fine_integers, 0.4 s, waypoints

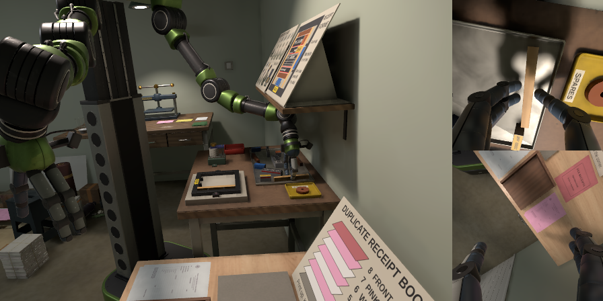R 530 -682 253, 0 0 -100, 100 0 0, 126, tips 0 -75 146, 12 74 147, -12 74 147. L 660 167 26, -3 4 -100, 55 -83 -5, 20, tips 0 19 145, 12 -18 147, -12 -18 147. Base. Camera 1013 -891 473, -50 82 -29, 86 50 -7
52951,-68247,25265,-22197,-22189,12,12610,0,-7487,14558,1152,7365,14673,-1152,7365,14673,65986,16674,2583,-29645,-8897,232,1979,0,1907,14521,1152,-1766,14663,-1151,-1797,14666,0,0,0

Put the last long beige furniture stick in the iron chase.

52960,-68253,25259,-22195,-22189,13,12610,0,-7483,14560,1152,7360,14675,-1151,7360,14675,65996,16668,2565,-29649,-8895,228,828,0,1422,14520,1152,-1283,14691,-1151,-1288,14686,4,8,-4
